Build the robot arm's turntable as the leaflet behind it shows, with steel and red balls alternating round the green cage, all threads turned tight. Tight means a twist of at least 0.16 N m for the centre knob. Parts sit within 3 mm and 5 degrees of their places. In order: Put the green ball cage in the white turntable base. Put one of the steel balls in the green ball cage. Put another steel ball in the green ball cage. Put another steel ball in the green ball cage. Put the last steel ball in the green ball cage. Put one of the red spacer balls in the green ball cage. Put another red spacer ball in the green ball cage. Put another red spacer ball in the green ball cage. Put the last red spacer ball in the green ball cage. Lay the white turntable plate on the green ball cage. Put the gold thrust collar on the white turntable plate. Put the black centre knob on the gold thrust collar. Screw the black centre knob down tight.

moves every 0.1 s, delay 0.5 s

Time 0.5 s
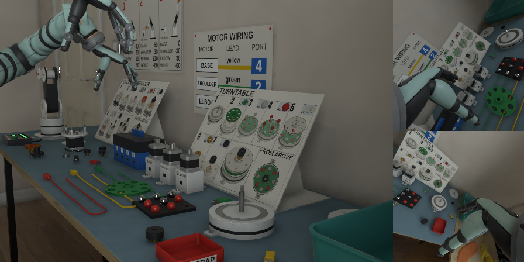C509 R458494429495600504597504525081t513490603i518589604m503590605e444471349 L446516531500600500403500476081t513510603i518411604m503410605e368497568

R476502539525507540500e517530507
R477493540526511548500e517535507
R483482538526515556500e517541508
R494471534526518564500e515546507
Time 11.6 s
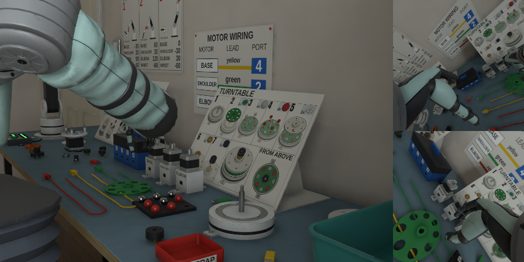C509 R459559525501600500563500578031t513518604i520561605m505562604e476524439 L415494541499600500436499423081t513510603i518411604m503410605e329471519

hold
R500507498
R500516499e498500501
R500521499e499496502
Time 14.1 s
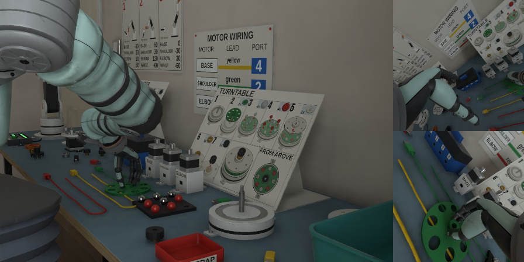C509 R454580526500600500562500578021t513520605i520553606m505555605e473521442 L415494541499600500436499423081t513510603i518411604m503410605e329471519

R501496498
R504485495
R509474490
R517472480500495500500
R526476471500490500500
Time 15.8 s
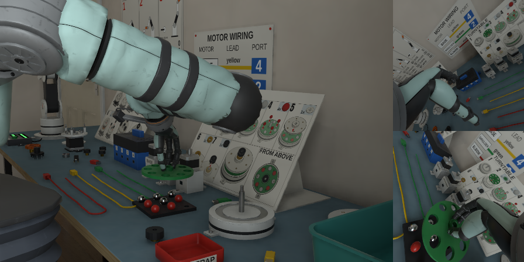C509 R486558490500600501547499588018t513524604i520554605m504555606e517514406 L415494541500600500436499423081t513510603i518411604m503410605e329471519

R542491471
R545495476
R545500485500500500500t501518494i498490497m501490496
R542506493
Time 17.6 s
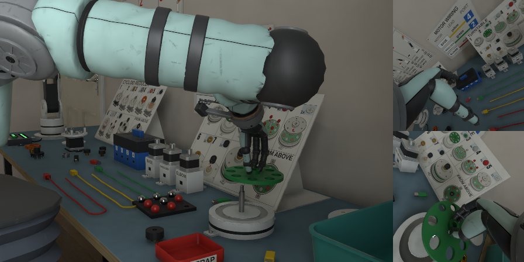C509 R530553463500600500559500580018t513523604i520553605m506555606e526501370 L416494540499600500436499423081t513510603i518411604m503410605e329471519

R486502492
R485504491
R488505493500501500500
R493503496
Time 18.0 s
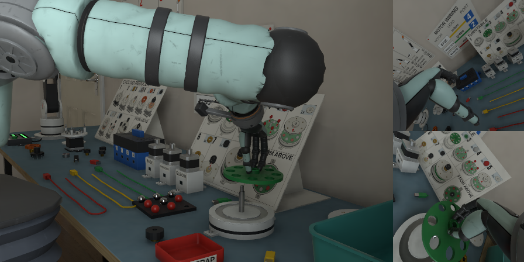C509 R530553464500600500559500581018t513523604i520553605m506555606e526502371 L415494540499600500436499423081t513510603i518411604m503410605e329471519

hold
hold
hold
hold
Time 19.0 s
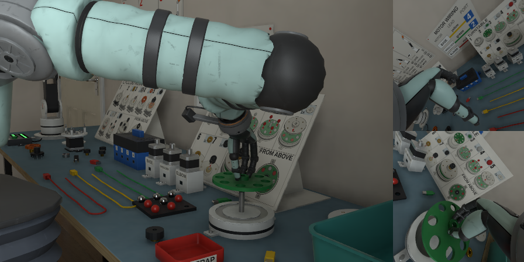C509 R524556461500600500560500580018t513523604i520553605m506555606e525503369 L415494540499600500436499423081t513510603i518411604m503410605e329471519

R500504499
R500504499
R499504499
R499504499
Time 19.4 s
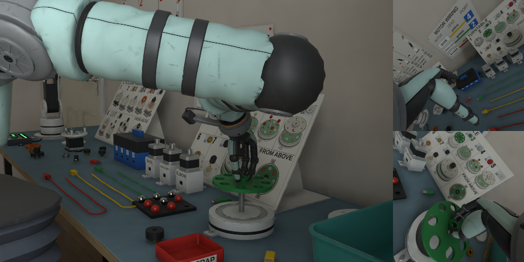C509 R524557461500600500560500580018t513523604i520553605m506555606e525504369 L415494540499600500436499423081t513510603i518411604m503410605e329471519

R499504499
R500504499
R500504499
R499504500
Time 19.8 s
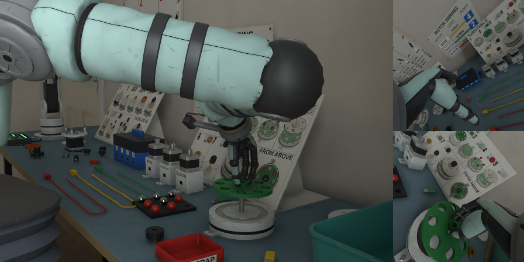C509 R524560461500600500560500580018t513523604i520553605m506555606e525505369 L415494540499600500436499423081t513510603i518411604m503410605e329471519

R500504500
R500504499
R500504499
R500504499
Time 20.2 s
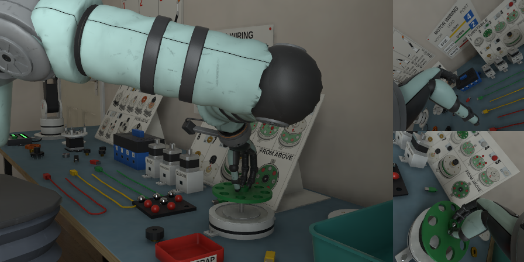C509 R524562460500600500560500580018t513523604i520553605m506555606e524507369 L415494540499600500436499423081t513510603i518411604m503410605e329471519

R500504499
R500504499t502519494i498491497
R500504499
R500504499
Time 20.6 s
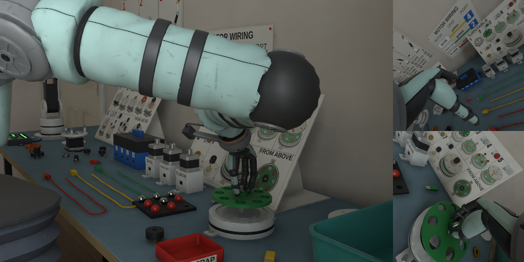C509 R524565461500600500560500580018t513523604i520553605m506555605e524508369 L415494540499600500436499423081t513510603i518411604m503410605e329471519

R500504499
R500504499
R500505499
R500505499
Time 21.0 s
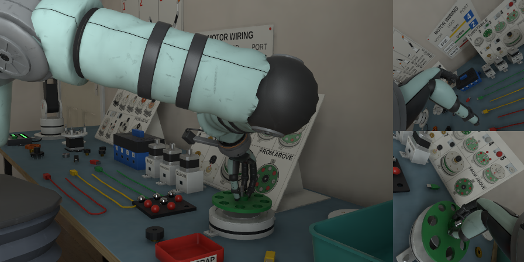C509 R524567461500600500560500580018t513523604i520553605m506555605e524510369 L415494540499600500436499423081t513510603i518411604m503410605e329471519

R500504499
R500502499
hold
hold
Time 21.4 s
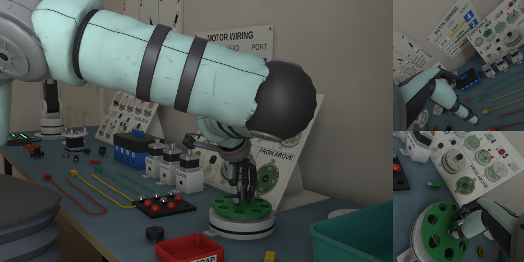C509 R524570461500600500560500580018t514523604i520553605m506554605e523511369 L415494540499600500436499423081t513510603i518411604m503410605e329471519

R500497499t501516496i499493498m499493497
Rt500506499i500497499m500497499
R500497499t500499500i500501500m500501500
hold
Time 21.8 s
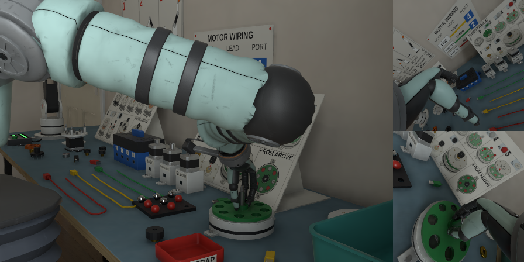C509 R524572461500600500560500580018t514523605i520553605m506554605e523512370 L415494540499600500436499423081t513510603i518411604m503410605e329471519

Rt500499500i500502500m500502500
Rt500498500i500502500m500502500
Rt500496500i500506500m500506500
Rt499496500i500506500
hold
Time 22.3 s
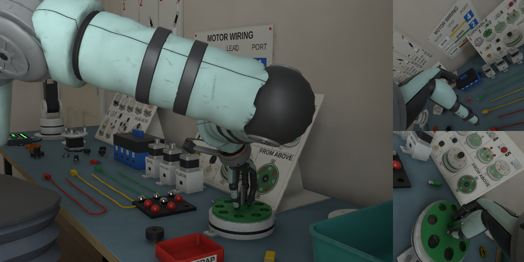C509 R524571461500600500560500580021t514521605i520554605m506555605e523512369 L415494540499600500436499423081t513510603i518411604m503410605e329471519

Rt499499500
hold
hold
R499496499t499501500m499499500
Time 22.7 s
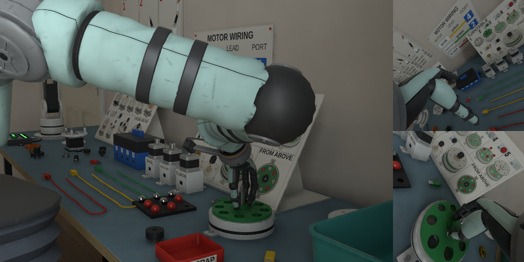C509 R524571460500600500560500580026t514519605i520557605m506558606e523512369 L415494540499600500436499423081t513510603i518411604m503410605e329471519

R499483499m499500500
R498467500e505480501
R492456503e506476504
R485455507500499500500e505479509
R474476517500496500500
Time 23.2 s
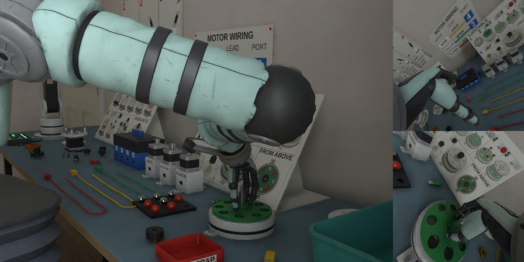C509 R524571460500600500560500580032t513517605i520561605m506562606e523512369 L415494540499600500436499423081t513510603i518411604m503410605e329471519

R465501527500494500500
R462517531500493500500
R462523531500492500500
R461522530500493500500
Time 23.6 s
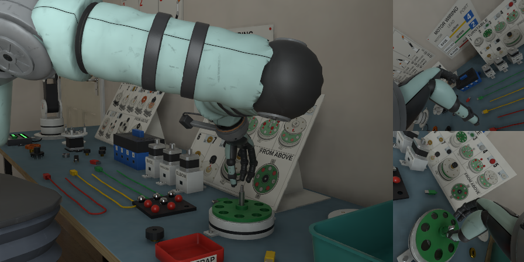C509 R521555462500600500560500580032t512517605i520562605m505562606e525503371 L415494540499600500436499423081t513510603i518411604m503410605e329471519

R459518529501495500500
R457512527501499500500
R458508524501503500500
R466508518501504500500e483512531
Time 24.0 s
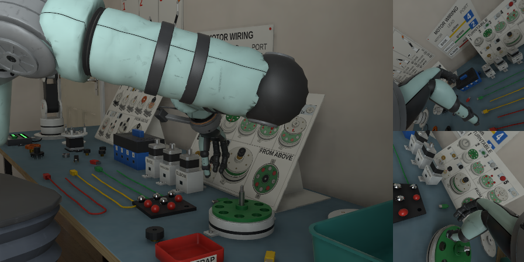C509 R505560475500600499551500586032t512517605i520562605m505562606e523511386 L416494541499600500436499423081t513510603i518411604m503410605e329471519

R477508511
R489505504
hold
R500499498
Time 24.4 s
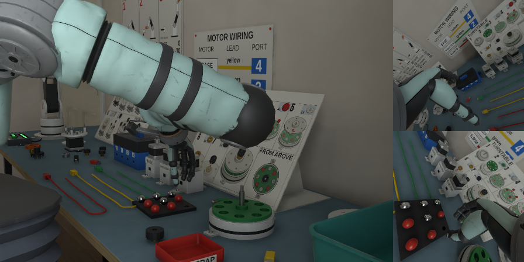C509 R487567487500600500550500587032t512517605i520562605m505562606e515521403 L415494540499600500436499423081t513510603i518411604m503410605e329471519

hold
hold
hold
hold
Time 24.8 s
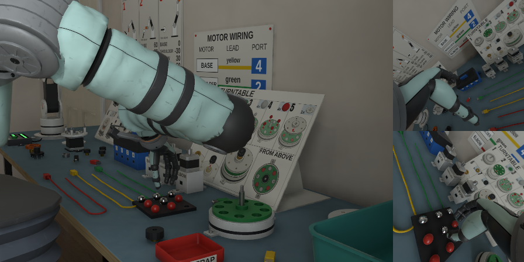C509 R481569491500600500551500586032t512517605i520562605m505562606e511523408 L415494541499600500436499423081t513510603i518411604m503410605e329471519

R501499498
hold
hold
hold
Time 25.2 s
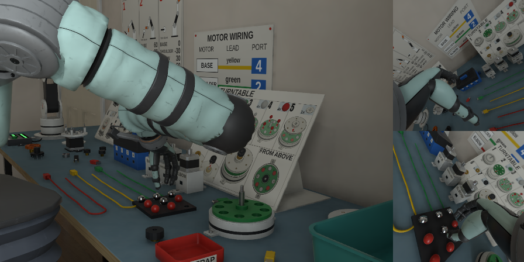C509 R481569491500600500551500586032t512517605i520562605m505562606e511523408 L415494541499600500436499423081t513510603i518411604m503410605e329471519

R499509498t500506500i500495500m500494500
R499520498
R499522498t500506500i500495500m500494500
R500517498t500506500i500495500m500494500
R500510498t500506500i500495500m500494500
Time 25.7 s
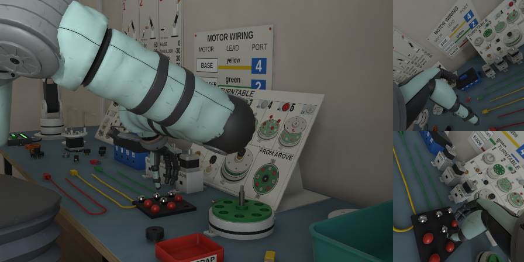C509 R481569491500600500551500586032t512517605i520562605m505562606e511523408 L415494541499600500436499423081t513510603i518411604m503410605e329471519

Rt500504500i500495500m500494500
Rt500500499i500494500
Ri500494500m500500499
Rt500505499i500499500m500497499
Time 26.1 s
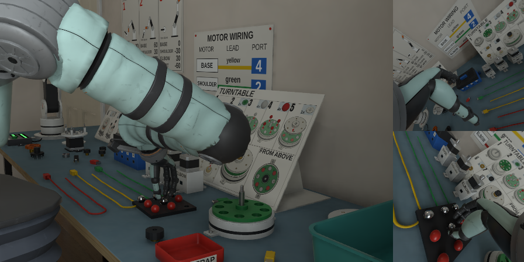C509 R481578490500600500551500586019t513524605i520556605m505555606e509527407 L415494541499600500436499423081t513510603i518411604m503410605e329471519

Rt501511498i499498499m500495498
Rt501515497i499497498m500493498
Ri499496498
hold
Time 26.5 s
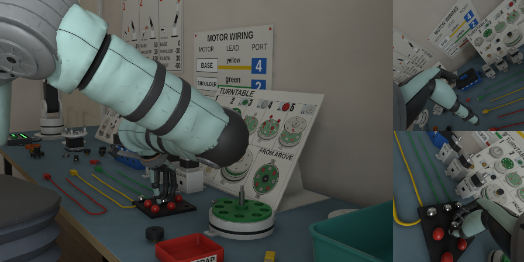C509 R481579490500600500551500586014t513524605i520551606m505551606e509528407 L415494541499600500436499423081t513510603i518411604m503410605e329471519

Rt501512496i499495498m500493497
R501496499t501511496m500494497
R502484498t501510497i499496499
R506472495t501509498m500495498
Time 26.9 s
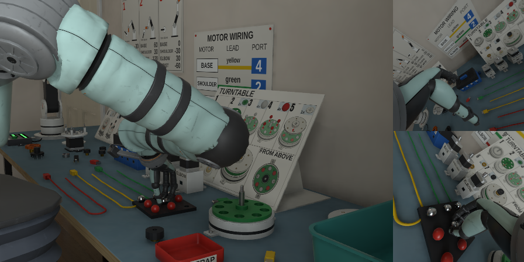C509 R481579490500600500551500586012t513526605i520551605m505551606e509528407 L415494540499600500436499423081t513510603i518411604m503410605e329471519

R520471488t501508498i499497499
R533475481t500509498e521478476
R541482476i499496499e521478469
R544489474t500510497m499494498e518481465
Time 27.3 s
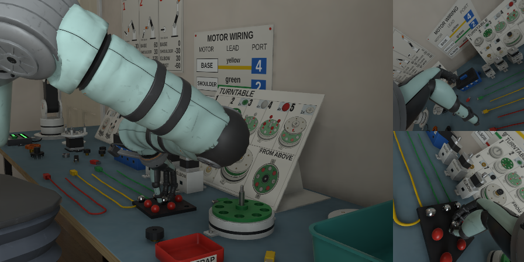C509 R481577490500600500551500586012t513526605i520551605m505551606e510527406 L415494541499600500436499423081t513510603i518411604m503410605e329471519

R544492474
R543493475
R538501478
R530510482
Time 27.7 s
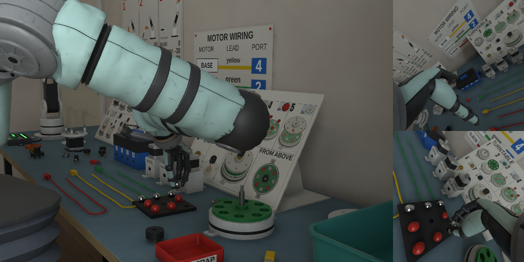C509 R491567484500600501551499586013t513526605i520551605m506551606e516521400 L415494541500600500436499423081t513510603i518411604m503410605e329471519

R518515489
R507516496
R501510499
hold
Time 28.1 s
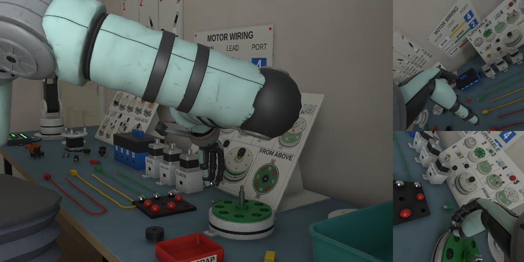C509 R512565473500600500551500586012t513526605i520551606m505551606e523512381 L415494540499600500436499423081t513510603i518411604m503410605e329471519

Rt500509498m500495498
hold
hold
R499498499
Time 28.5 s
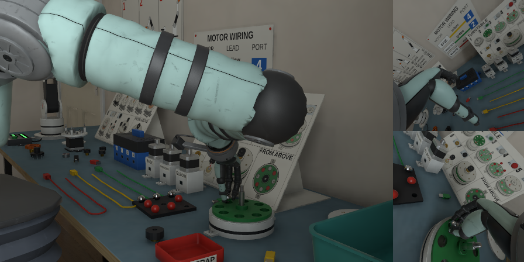C509 R517571470500600500551500586012t513526605i520551606m505551606e523513378 L415494540499600500436499423081t513510603i518411604m503410605e329471519

Rt500505499i500498499m500497499
Rt500500499i500499500m500499500
R499496499t500499500i500501500m500501500
R500495499t500499500i500502500m500502500
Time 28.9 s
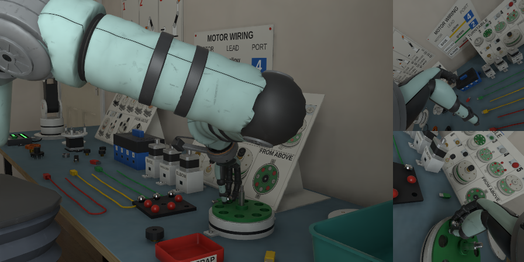C509 R517572470500600500551500586012t513526605i520551606m505551606e523514378 L415494540499600500436499423081t513510603i518411604m503410605e329471519

R498490501t500498500i500503500m500503500
R495481504t500498500i500503500m500503500
R491478508500497500500t500493499i500508500m500508499
R486484512500490500500i500508500m500508499
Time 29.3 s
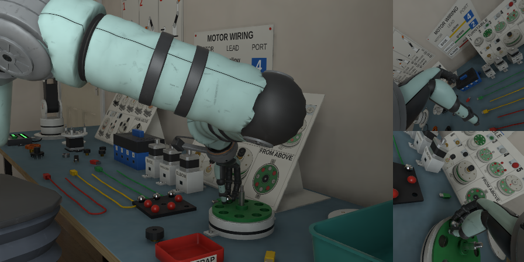C509 R517571470500600500551500586014t513524605i520551606m505552606e523514378 L415494540499600500436499423081t513510603i518411604m503410605e329471519

R480490518500485500500
R475493524500483500500t500498500i500502500m501502500
R473494527500482500500
R472493526500482501500
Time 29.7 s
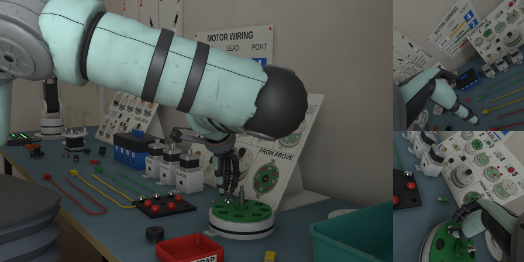C509 R515565472500600500550500587021t513522605i520556606m505556606e524511380 L415494540499600500436499423081t513510603i518411604m503410605e329471519

R473492525500483500500
R473491525501483500500
R473492524501483501500
R476494522500483500500
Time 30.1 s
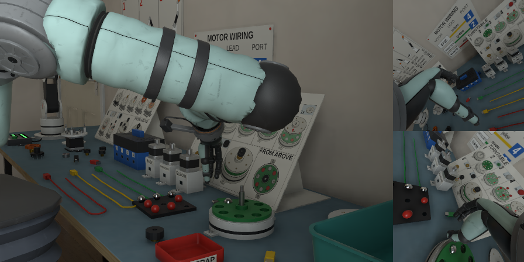C509 R507562481500600500530500595032t512517604i520561606m505562605e523511386 L415494540499600500436499423081t513510603i518411604m503410605e329471519

R479502521500483500500
R481514521501484500500
R485522516501489500500
R493523508501494500500
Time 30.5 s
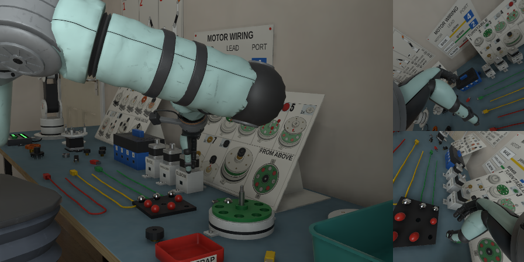C509 R495559492500600500503500600031t512517605i520561606m506561606e520511398 L415494541499600500436499423081t513510603i518411604m503410605e329471519

R498517502
hold
R500500499500500500500
hold
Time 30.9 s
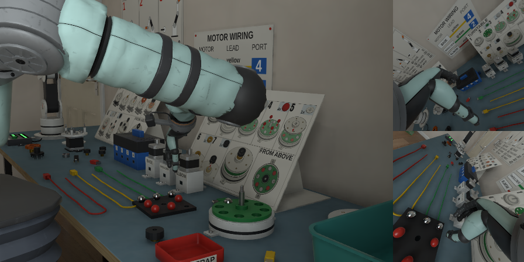C509 R485563502500600500479500598031t512517605i520561606m506561606e516512409 L415494541499600500436499423081t513510603i518411604m503410605e329471519

hold
R500510498t500506500i500494500m500494500
R500520498
R499522499t500506500i500494500m500494500
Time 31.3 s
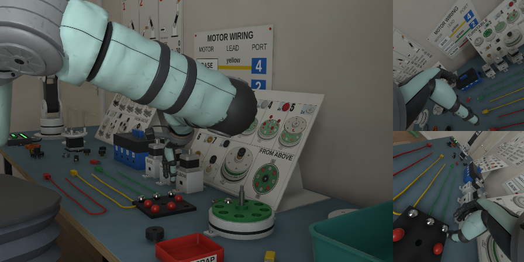C509 R484569504500600500476500597031t512517605i520561606m506561606e512517412 L415494541499600500436499423081t513510603i518411604m503410605e329471519

R500518499t500505500i500494500m500494500
R499510498t500504500i500494500m500494500
Rt500499500i500494500m500494500
Ri500493500m500494500
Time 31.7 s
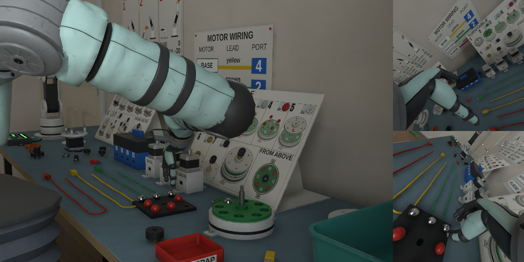C509 R484574504500600500476500597024t513521605i520557606m506557606e511519412 L415494541499600500436499423081t513510603i518411604m503410605e329471519

Ri499493499m500499499
Rt501506499i499498499m500497499
Rt501513497i499498498m499496497
Rt501514496i499498498
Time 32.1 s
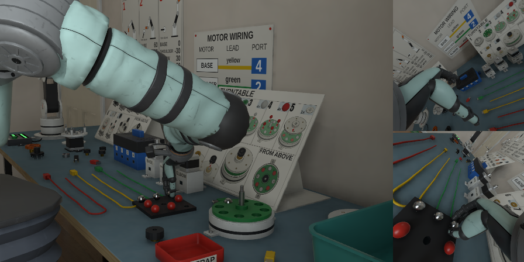C509 R484580504500600500476500597015t512524605i521551606m506551606e510522412 L415494541499600500436499423081t513510603i518411604m503410605e329471519

Rt501512497i499496498
Rm500495498
R500498499t500509498
R500496499
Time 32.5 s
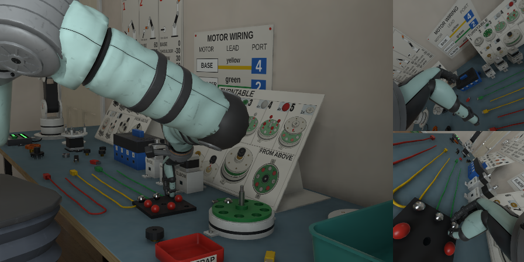C509 R484580504500600500476500597014t512523605i520548606m506550606e510522412 L415494541499600500436499423081t513510603i518411604m503410605e329471519

R502483496t500508498m500495498
R505470490t500507498i499496499e513482493
R513468477500501500500m500496498
R520473464500503500500
